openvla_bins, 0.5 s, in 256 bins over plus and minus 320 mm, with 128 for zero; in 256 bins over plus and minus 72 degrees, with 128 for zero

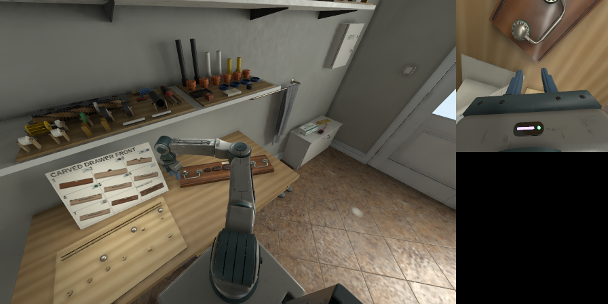R -297 135 856, 0 75 66, 86 34 -39, 37. Base. Camera 768, 0 -75 -67

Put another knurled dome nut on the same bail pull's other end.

123 137 118 128 81 86 85 128 128 128
